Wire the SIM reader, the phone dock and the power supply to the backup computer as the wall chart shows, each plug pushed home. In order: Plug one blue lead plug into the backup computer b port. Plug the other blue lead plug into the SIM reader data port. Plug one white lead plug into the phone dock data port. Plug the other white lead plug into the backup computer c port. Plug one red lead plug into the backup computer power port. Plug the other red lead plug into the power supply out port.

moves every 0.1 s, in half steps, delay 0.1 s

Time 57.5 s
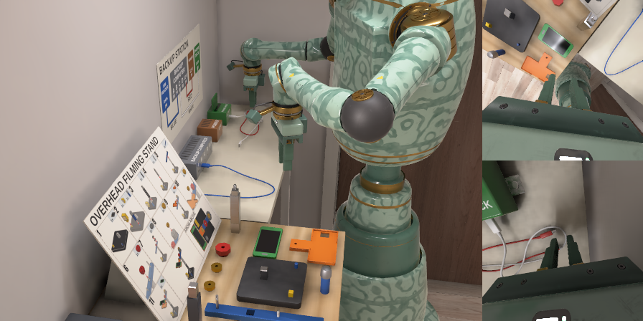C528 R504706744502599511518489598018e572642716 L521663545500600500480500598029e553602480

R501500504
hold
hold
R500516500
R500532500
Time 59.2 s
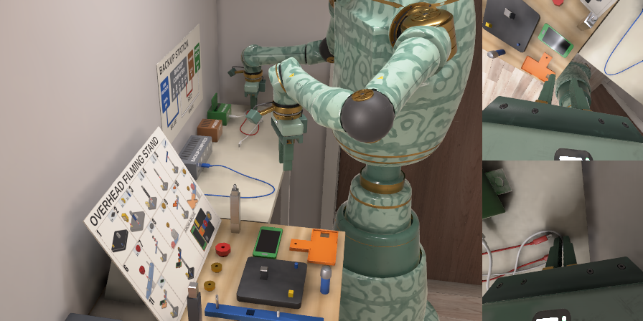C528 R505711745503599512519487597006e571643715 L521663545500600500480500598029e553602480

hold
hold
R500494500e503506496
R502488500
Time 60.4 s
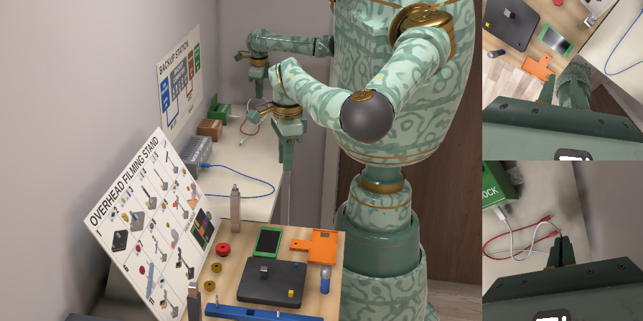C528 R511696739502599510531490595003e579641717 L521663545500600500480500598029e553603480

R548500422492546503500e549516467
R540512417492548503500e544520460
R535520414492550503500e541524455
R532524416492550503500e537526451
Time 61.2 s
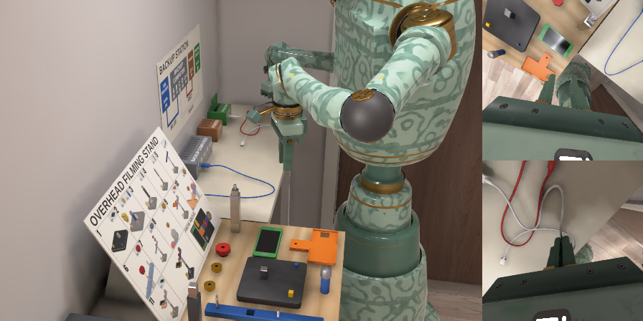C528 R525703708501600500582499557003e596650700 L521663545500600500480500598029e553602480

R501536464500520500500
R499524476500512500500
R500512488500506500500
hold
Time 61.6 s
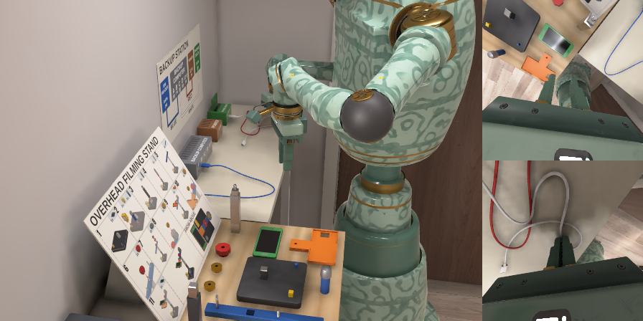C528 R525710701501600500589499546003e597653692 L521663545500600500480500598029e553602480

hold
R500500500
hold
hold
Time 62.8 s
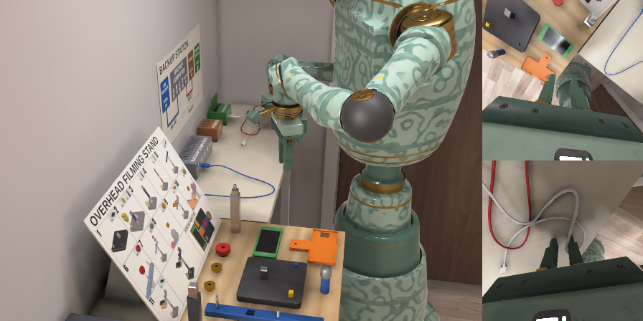C528 R525710701501600501589499546019e597654692 L521663545500600500480500598029e553602480

R500492500
R500482500
R498470498500492500500
R495462495500484500500
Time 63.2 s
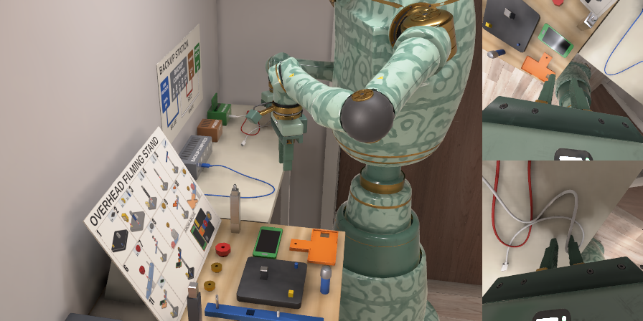C528 R525707700500600500589499546019e597653692 L521663545500600500480500598029e553602480

R489462490500466500500
R484470484500450498500e482494530
R481476479503438496500e473494531
R479480479502432498500e471492534
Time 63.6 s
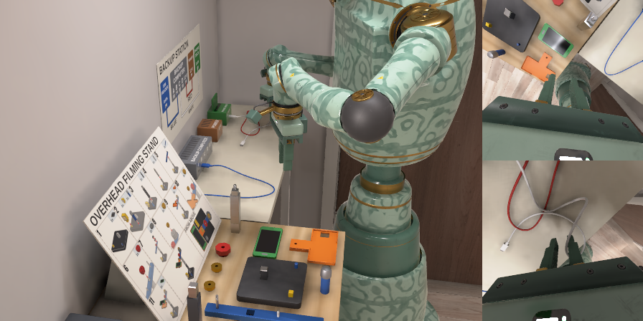C528 R523701698501600501573499569019e595652697 L521663545500600500480500598029e553602480

R479480479502430498500e471488534
R477482479502430498500e469490532
R477482479502428498500e467490530
R479484479502430498500e468490526
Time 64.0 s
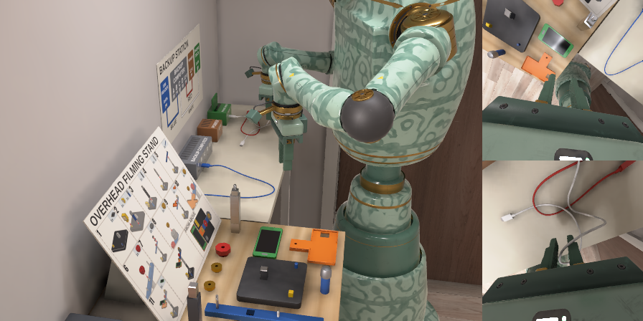C528 R518697694501600504530496595019e589650704 L521663545500600500480500598029e553602480

R477486479502430500500e471492522
R479492479502430500500e471494516
R479500477502430500500e474496510
R477504477502430502500e477496509
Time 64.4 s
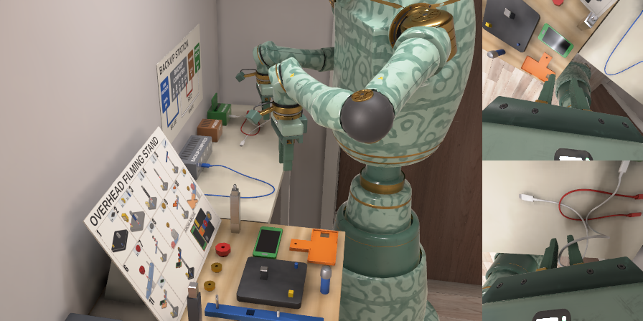C528 R513694689499600506479494598019e583648708 L521663545500600500480500598029e553603480

R477508479502430502500e479498507
R479508479502428502500e479498509
R477506479502430502500e479496509
R477506479502430502500e479494509
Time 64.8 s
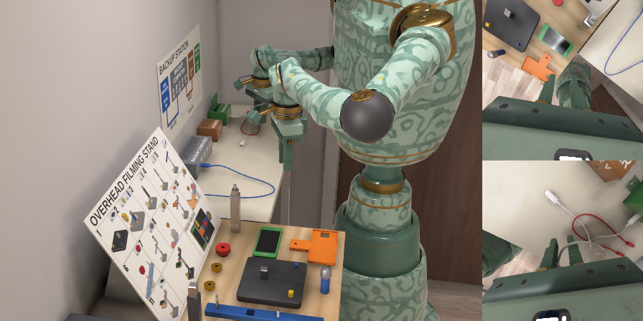C528 R509696684495600506434493575019e578648710 L521663545500600500480500598029e553602480

R479508479501430504500e479492509
R479508479501428504500e480494511
R477506479501428504500e479494509
R477506479499430504500
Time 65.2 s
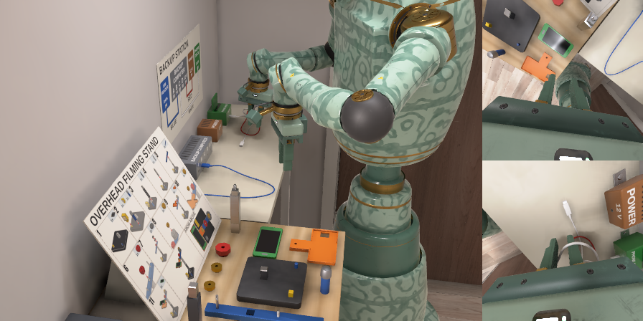C528 R504698680491600504406490532019e573646712 L521663545500600500480500598029e553602480

R479508479499432504500
R481506479499436504500
R486504486500450502500
R489502490500466502500
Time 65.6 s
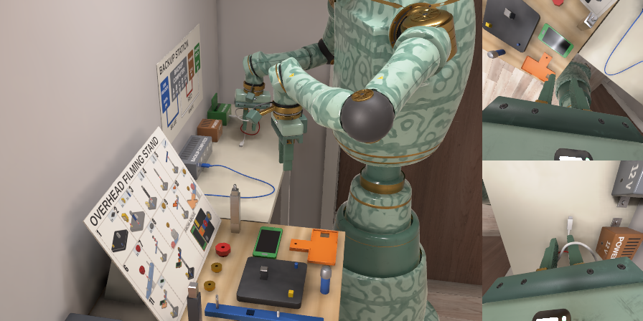C528 R499700676489599499402489486019e568645714 L521663545500600500480500598029e553602480

R495502495500482502500e498502498
R498500498
hold
hold
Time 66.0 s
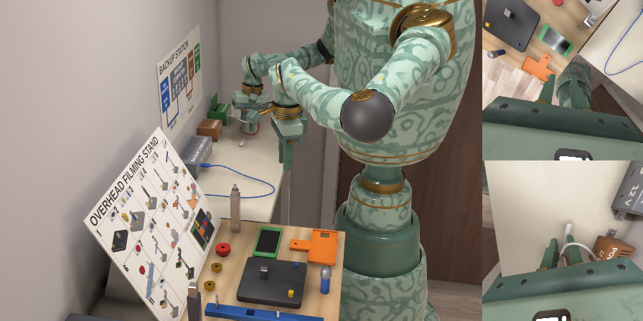C528 R498700675488599497404488475019e566644714 L521663545500600500480500598029e553602480

hold
R487522492500496500500
R476542486500494500500
R482546487500494500500
R493536495
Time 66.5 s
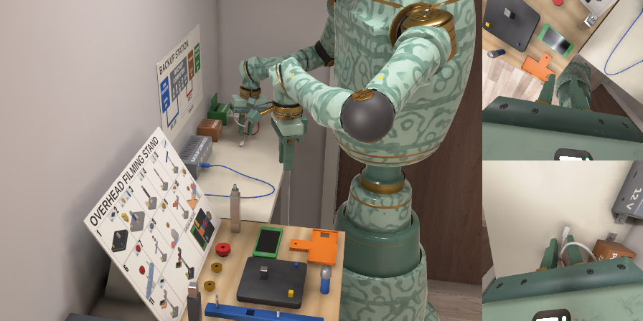C528 R496704673489599497404488473019e564646712 L521663545500600500480500598029e553602480

R500526500
R500516500
R500508500
hold
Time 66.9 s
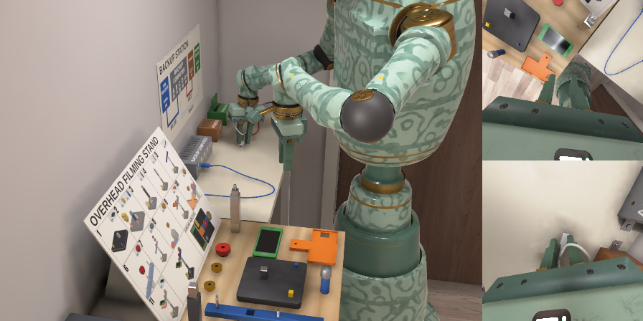C528 R495710673489599497405488471019e564648709 L521663545500600500480500598029e553602480

hold
R502502500496500499500
R502502500487498494500
R502502500475496490500e499494510
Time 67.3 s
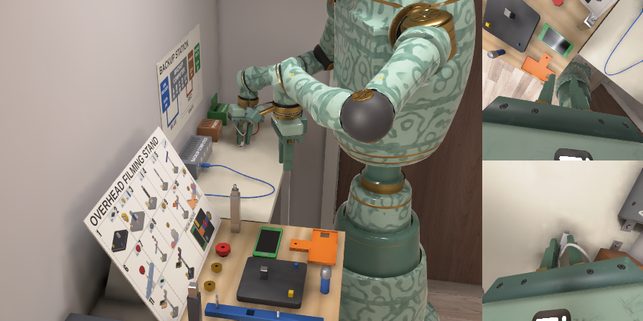C528 R495711673488599496405488472019e564648709 L521663545500600500480500598029e553602480

R500502500467496487500
R500500500467498487500
R500500500479498493500
hold
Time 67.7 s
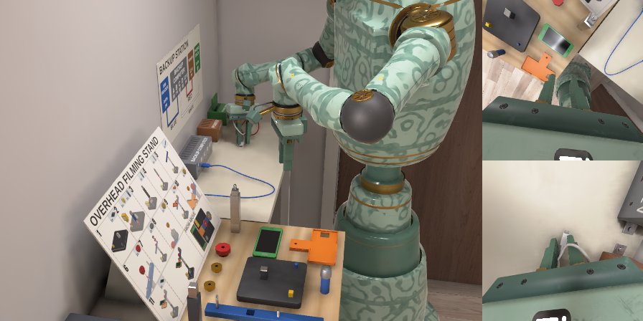C528 R495711673496597476405490472019e563646712 L521663545500600500480500598029e553603480

hold
hold
hold
R500500500500500498497
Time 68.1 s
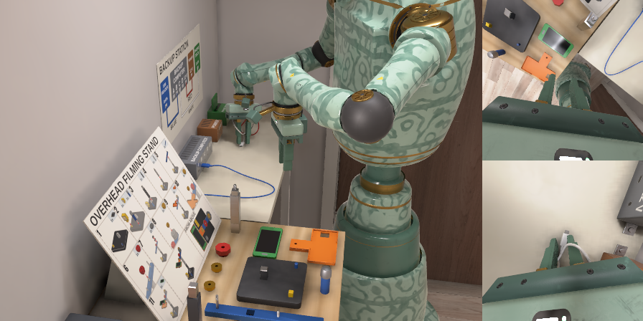C528 R495711673497596472405489472019e564646712 L521663545500600500480500598029e553603480

R500500500500502498508
R500500500500502500497
R500500500500502500500
R502502500500504500500
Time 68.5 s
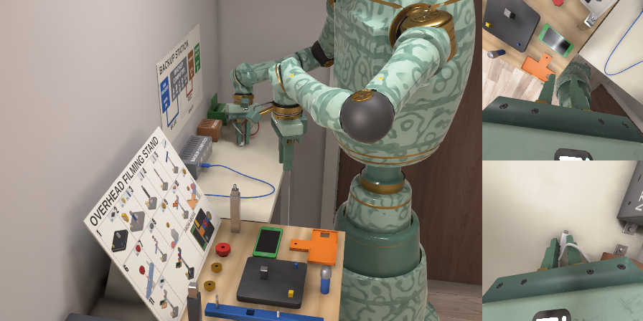C528 R495711673498596473404490473015e563646712 L521663545500600500480500598029e553602480

R500502500500514500497
R500502500500526500500
R498502500500532500500
R498502500500534498500e518510486
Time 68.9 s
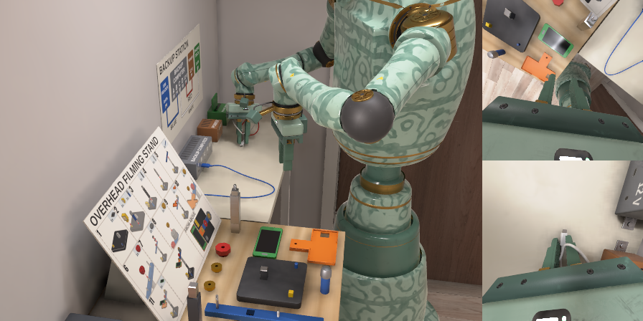C528 R495711673495596473402489482013e565646712 L521663545500600500480500598029e553603480

R498504500502534498497
R498506500507532495500
R500508500511528492497
R500508500514522488500
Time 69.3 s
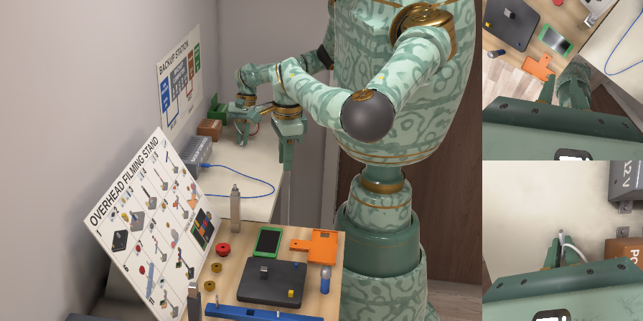C528 R494711673490597477401491505011e567648709 L521663545500600500480500598029e553602480

R500508500514514486500
R498510498514508486497
R498510498511504492500
hold
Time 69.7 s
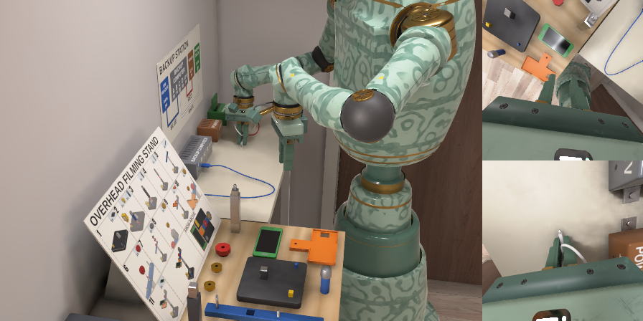C528 R494712673497599488401499516006e562649707 L521663545500600500480500598029e553602480

R498510500500500500508
hold
hold
hold
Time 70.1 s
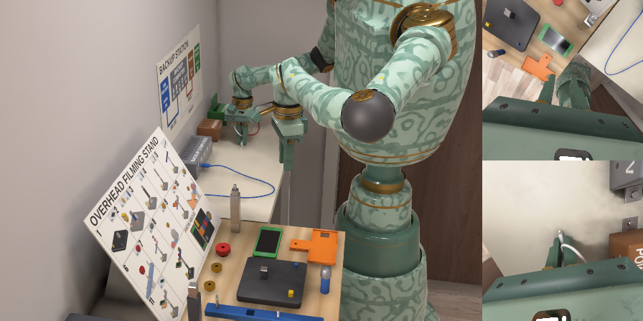C528 R494712673498599489401500516007e561649707 L521663545500600500480500598029e553602480

hold
R500500500
hold
hold
hold
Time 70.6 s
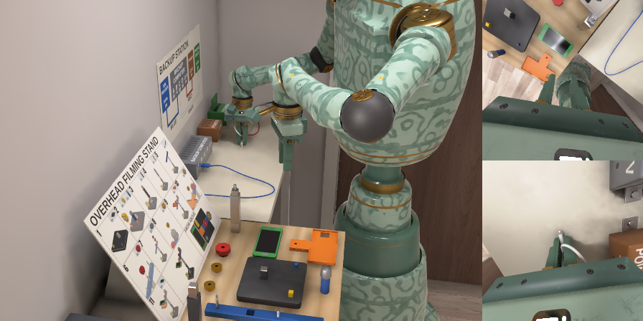C528 R494712673498599490401500517006e561649707 L521663545500600500480500598029e553602480

hold
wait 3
R502500500500500500513
hold
hold
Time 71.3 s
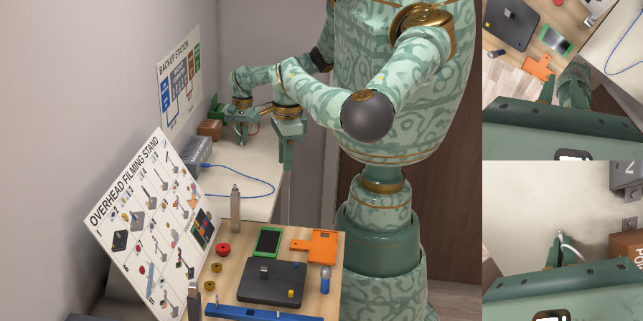C528 R494712673498599490401500517008e561649707 L521663545500600500480500598029e553602480

R500498500
hold
R500496500
R500492500
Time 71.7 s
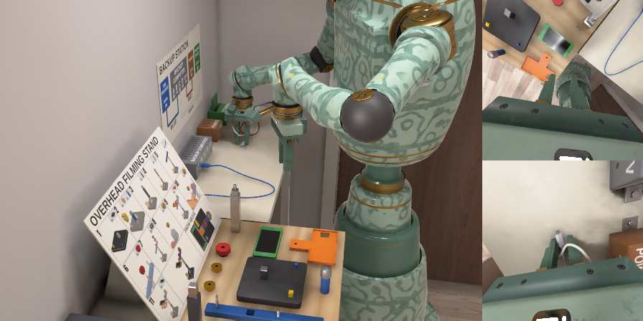C528 R494712673498599490401500517019e561649707 L521663545500600500480500598029e553602480

R500478500502496500500
R502464500504488503500
R506460501505472505500
R510464503509458509500
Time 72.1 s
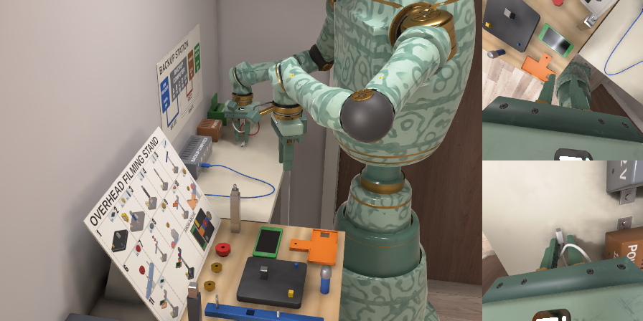C528 R494707673498600491401499513019e561648709 L521663545500600500480500598029e553602480

R509470505510448512500e509484521
R509476505508446513500
R508482503507456511500
R506488501505470509500
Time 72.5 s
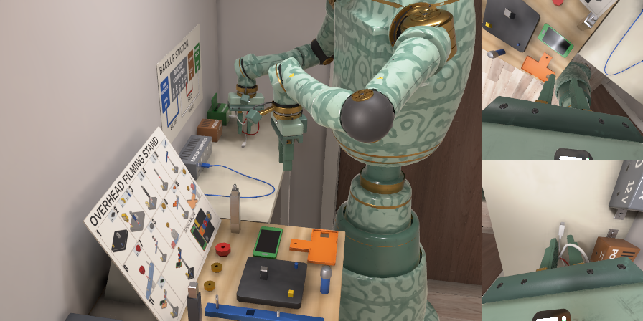C528 R496701674492600495403491479019e562644714 L521663545500600500480500598029e553602480

R504494501501484504500
R502498500
hold
hold
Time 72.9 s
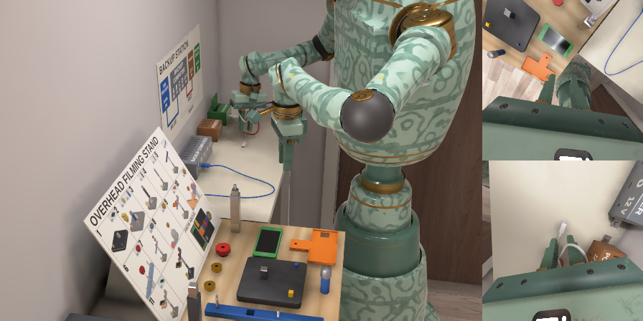C528 R497699674489599496407488465019e563642716 L521663545500600500480500598029e553602480

R501524492500510500500
R502546484500516500500
R502550486500512500500
R501536496
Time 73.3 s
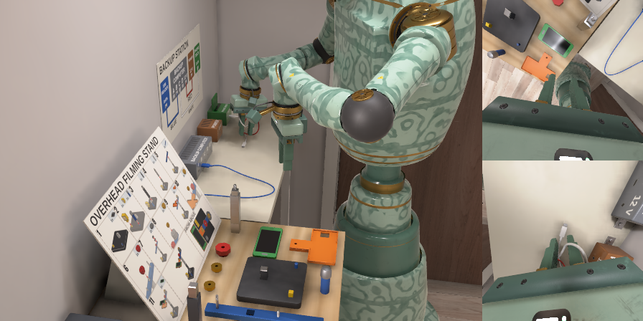C528 R497704672489599496405488470019e564645713 L521663545500600500480500598029e553602480

R500526500
R500518500
hold
hold
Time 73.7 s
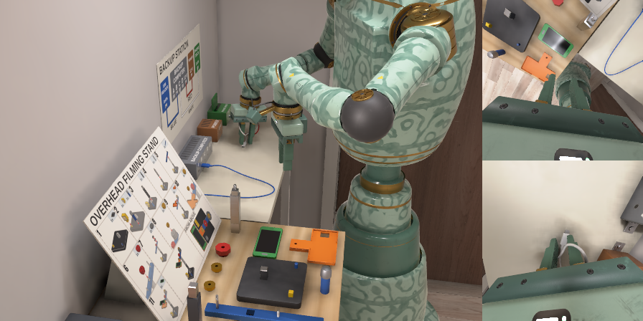C528 R497710672489599497405489472019e564647711 L521663545500600500480500598029e553602480

R502500500
R502500500498500500500
R500502500486498496500
R500502500475498490500e501492510
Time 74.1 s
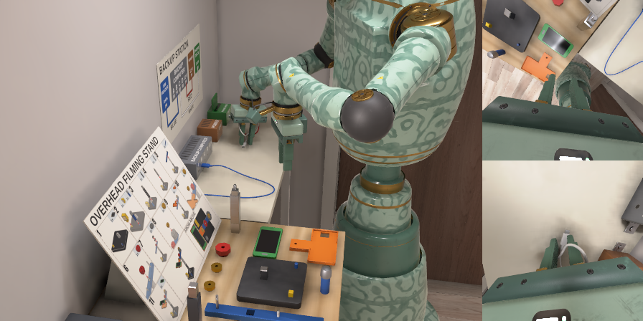C528 R497711672489599496405488472019e565647711 L521663545500600500480500598029e553602480

R500500500467496487500
R500500500467496487500
R500500500479498493500
hold
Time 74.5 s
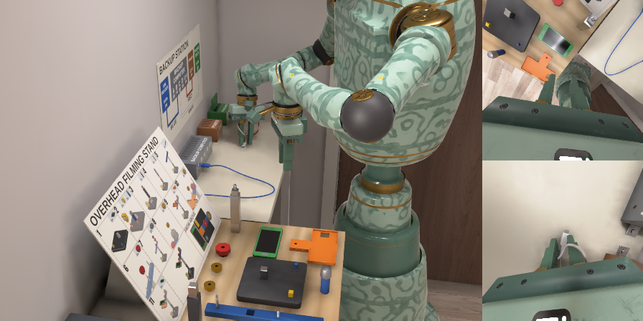C528 R497711672497597476405490472019e564645713 L521663545500600500480500598029e553602480

R502498500
hold
hold
R500500500500500500497
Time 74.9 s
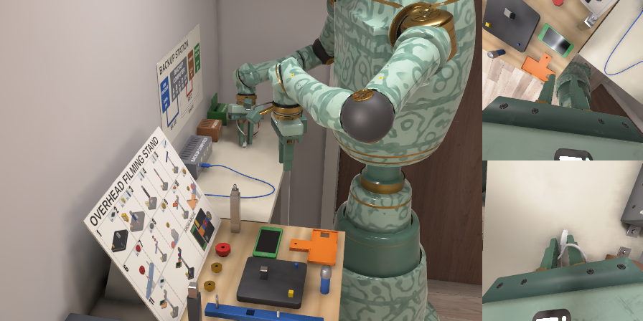C528 R497711672498596472405490472019e564644714 L521663545500600500480500598029e553602480

R500500500500500498500
R500500500501502494497
R500500500503504492500
R500502500503504492497
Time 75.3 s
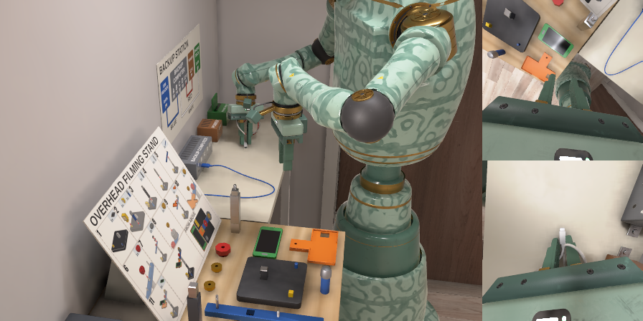C528 R497711672499596473404491473014e563644714 L521663545500600500480500598029e553602480

R500502500501514494500
R500504500501526494497
R498504500501532492500
R498504500501534492500e503510490
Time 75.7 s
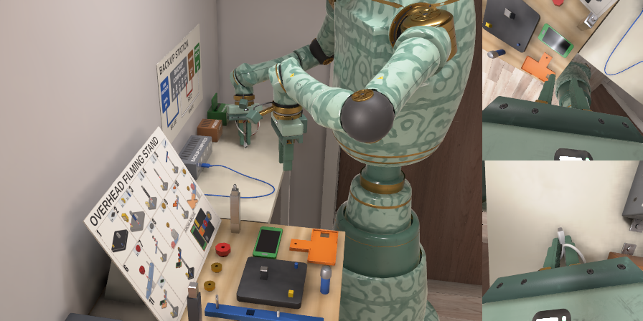C528 R497711672501597474402496483011e562645713 L521663545500600500480500598029e553602480

R498506500505534495500
R498506500507534497500
R498508502510528497500
R500510502514522498500
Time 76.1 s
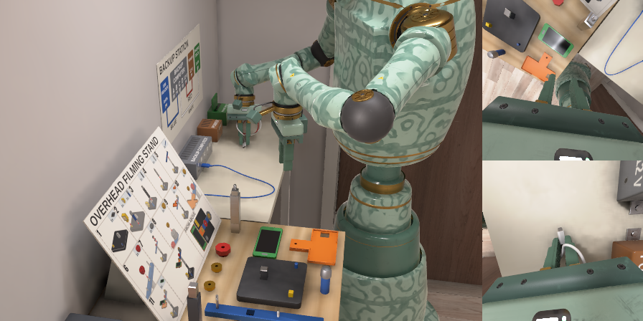C528 R496711671499597476400500506011e563646712 L521663545500600500480500598029e553602480

R500512500518516499500
R500512500519510497500
R502510500512504498500
hold
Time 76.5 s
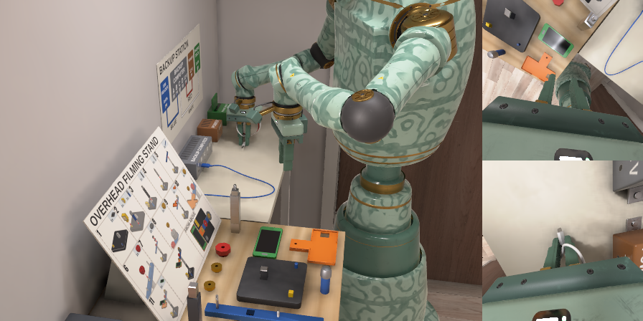C528 R496712672498599488402500518009e561647710 L521663545500600500480500598029e553602480

R502508500500500500497
hold
R500508500
hold
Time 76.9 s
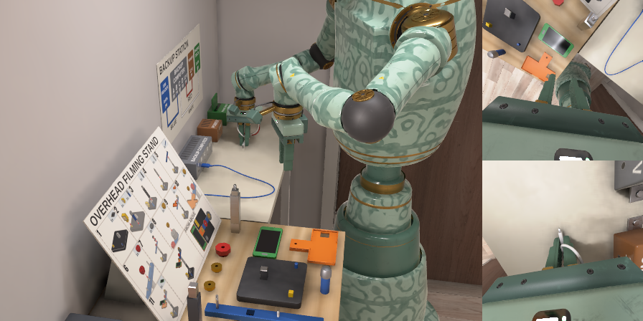C528 R496712672498599490402500519006e561647710 L521663545500600500480500598029e553602480

hold
R500500500500500500508
hold
hold
hold
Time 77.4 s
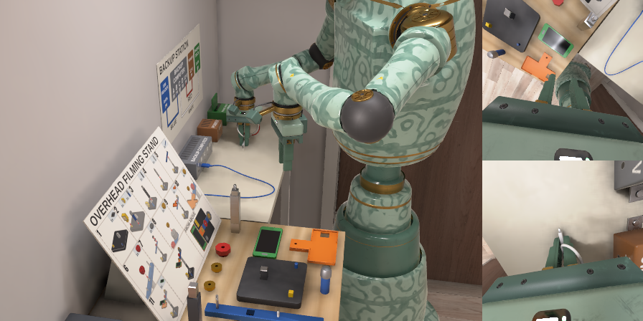C528 R496712672498600490402500519006e561647710 L521663545500600500480500598029e553602480

hold
R500500500500500500514
hold
hold
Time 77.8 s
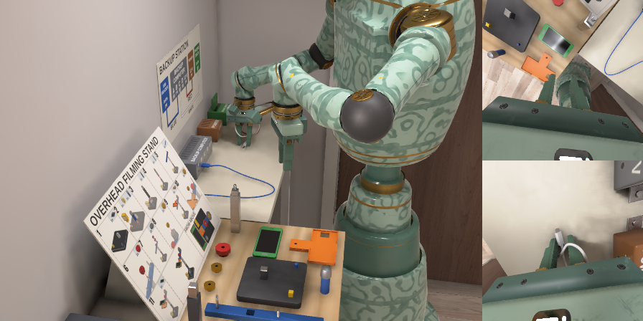C528 R496712672498600490402500519020e561647710 L521663545500600500480500598029e553602480

hold
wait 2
R502490498
R504476499500502500500
R510468499502514498500
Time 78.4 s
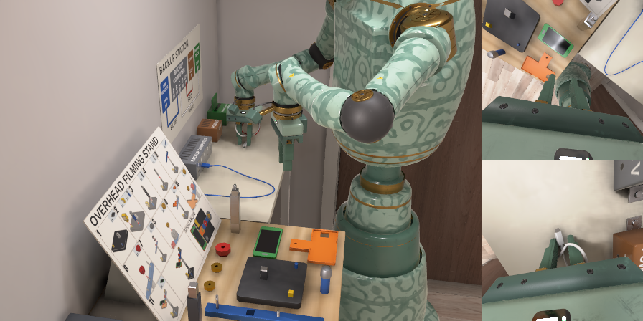C528 R496710671498600490402500519020e561647710 L521663545500600500480500598029e553602480

R520472499504530499500
R533480495507544497500
R542486492509558495500e527508494
R546492492509566493500e530514486
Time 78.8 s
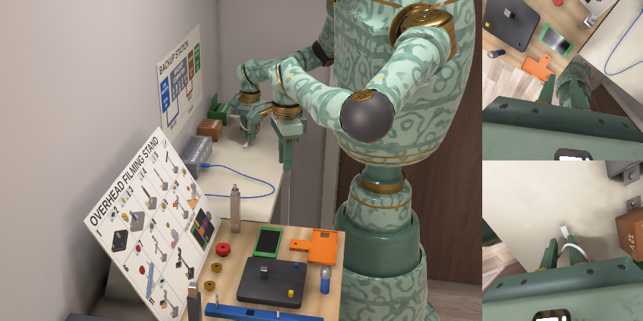C528 R501705671497600494409500542020e563646712 L521663545500600500480500598029e553602480

R545496494507568493500e533514484
R541500496505568495500e533512484
R539502497503570496500e536512485
R536504499502570498500e539512483
